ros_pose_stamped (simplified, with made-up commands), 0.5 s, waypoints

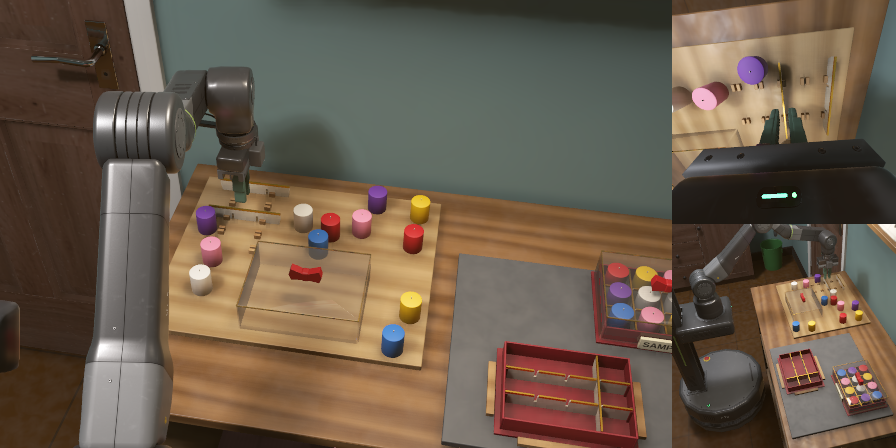R 740 46 81, 0 0 -100, 100 0 0, 13. Base. Camera -354 -319 1066, 72 12 -68, 18 -98 1
pose: {position: {x: 0.7405, y: 0.0465, z: 0.0814}, orientation: {x: 0.708, y: 0.706, z: 0.000, w: 0.000}}
gripper: {position: 0.0126}
base: {forward: 0.0000, left: 0.0000, turn_left: 0.000}

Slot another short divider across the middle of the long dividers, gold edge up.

pose: {position: {x: 0.7399, y: 0.0456, z: 0.0291}, orientation: {x: 0.705, y: 0.709, z: 0.000, w: 0.000}}
base: {forward: 0.0002, left: 0.0000, turn_left: 0.000}
